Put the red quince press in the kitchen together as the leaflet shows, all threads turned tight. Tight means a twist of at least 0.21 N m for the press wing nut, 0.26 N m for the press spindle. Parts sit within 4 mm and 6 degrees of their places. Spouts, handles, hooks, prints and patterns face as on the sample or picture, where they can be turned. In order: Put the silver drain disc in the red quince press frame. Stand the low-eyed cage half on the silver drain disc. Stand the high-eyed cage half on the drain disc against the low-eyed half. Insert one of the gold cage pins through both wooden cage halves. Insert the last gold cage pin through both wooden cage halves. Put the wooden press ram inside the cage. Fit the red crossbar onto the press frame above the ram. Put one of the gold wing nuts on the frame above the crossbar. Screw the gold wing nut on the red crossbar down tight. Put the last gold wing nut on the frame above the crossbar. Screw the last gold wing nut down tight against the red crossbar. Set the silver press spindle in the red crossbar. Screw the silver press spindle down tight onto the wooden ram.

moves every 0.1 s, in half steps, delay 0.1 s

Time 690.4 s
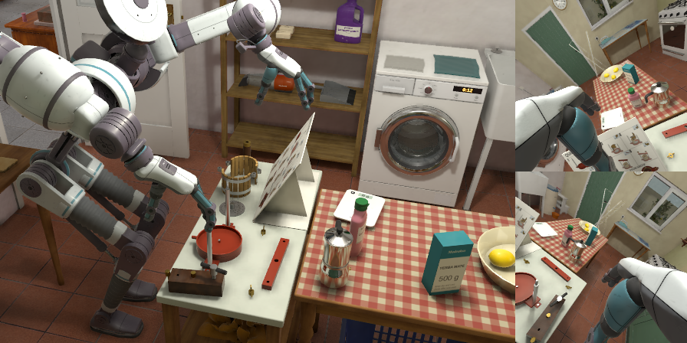C532 R459684493501600500599499487119t521486652i530630654m506630655e335583526 L521664608499600500401499514119t522514652i530370654m506370654e506624725

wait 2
R500496500e507486508 L500502500
R500492500e513472513
R500486500e515466514 Le500494502
R500484500e512466511 Le500492502
R500480500e512464511 L500502500e500490502
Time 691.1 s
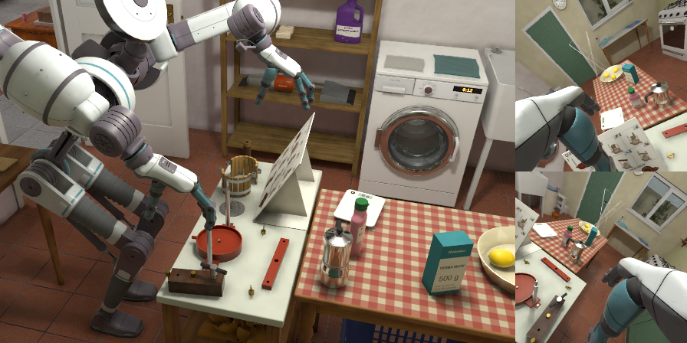C532 R459682493500600500599499487119t521486652i530630654m506630655e337576528 L521664608499600500401499514119t522514652i530370654m506370654e506623725

R500476500e512462511 Le500488502
R498474500e512458511 Le500486502
R500470500e510456508 Le500484502
R500466500e510454508 Le500482502
R500464500e510452508 Le500480502
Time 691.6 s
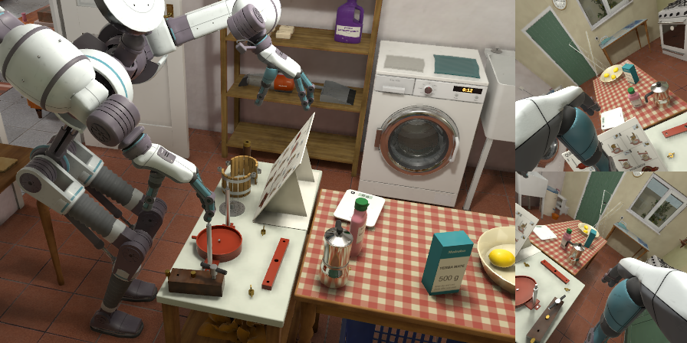C532 R458675493501600500599499487119t521486652i530630654m506630655e340565531 L521664608499600500401499514119t522514652i530370654m506370654e505619726

R500462500e510452508 Le500480502
R500460500e508452508 Le500478502
R500458500e507452508 Le500478502
R500456498e503454507 L500502500e500478502
R500454498e501456504 Le500480502
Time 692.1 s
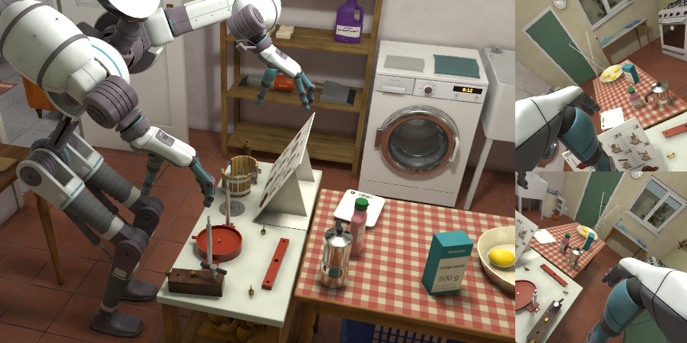C532 R458664493501600500599499487119t521486652i530630654m506630655e342553533 L521664608499600500401499514119t522514652i530370654m506370654e505613726

R500452500e497456503 Le500480502
R500452500e497454503 Le498478502
R500454500500500498500e499454504 L500502500e498476502
R500456500e500456502 Le498476502
R500458500e500456500 Le498476502
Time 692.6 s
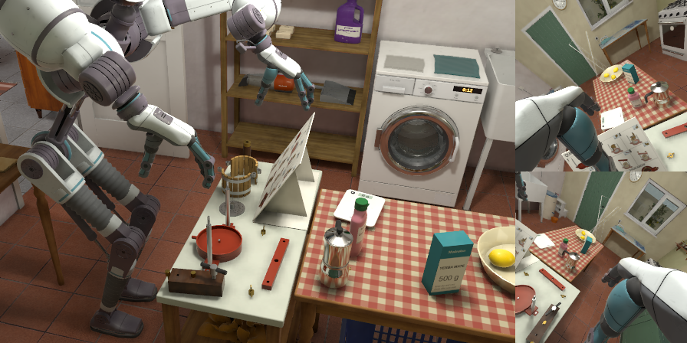C532 R458652493501600500599499487119t521486652i530630654m506630655e342541534 L521665608499600500401499514119t522514652i530370654m506370654e504607727

R500458500e500454500 L500500500e496476501
R500458500e502452500 Le496474501
R500458500e504452501 Le494472501
R500458500e504452501 Le494472501
R500460500e504452499 Le492472498
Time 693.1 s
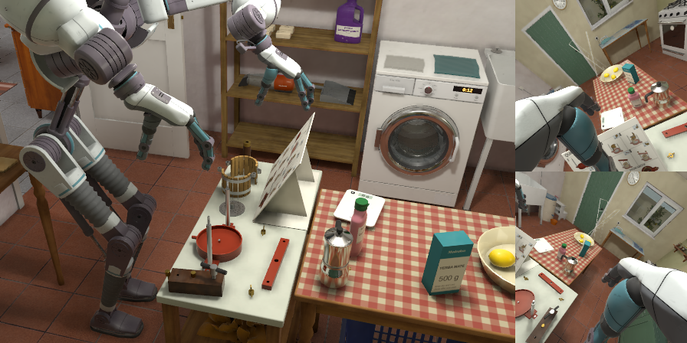C532 R458640493501600500599498487119t521486652i530630654m506630655e343529534 L521665608499600500401499514119t522514652i530370654m506370654e503600726

R500462500e505450497 Le490470498
R500468500e508450493 Le488466497
R500472500e508454493 L500498500e488468499
R500474500e507460495 Le490474500
R500478500e506468499 Le490480500
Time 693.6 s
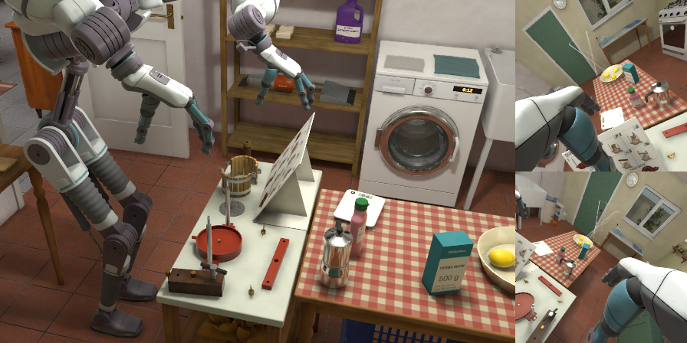C532 R458631493501600500599499487119t521486652i530630654m506630655e344517533 L521664608499600500401499514119t522514652i530370654m506370654e500592726

R500482500e506474501 Le492484500
R500486500e504480501 L502498500
R500486500e504484501 L502494500
R500492500500500502500e504488501
hold
